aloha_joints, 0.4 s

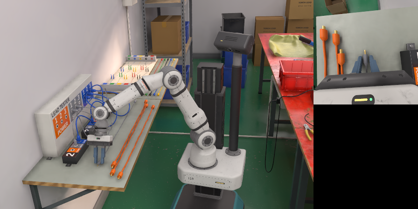R joints 54 20 95 27 55 -76, 464 -411 15, 42 6 -90, 14 -99 0, 21. Torso joints 228. Base. Camera 1663 315 897, -86 -31 -41, -31 95 -5
[0.940, 0.355, 1.655, 0.472, 0.967, -1.320, 0.20, 0.228, 0.000, 0.000, 0.000]

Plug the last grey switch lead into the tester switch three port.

[0.940, 0.358, 1.659, 0.474, 0.961, -1.324, 0.00, 0.228, 0.000, 0.000, 0.000]
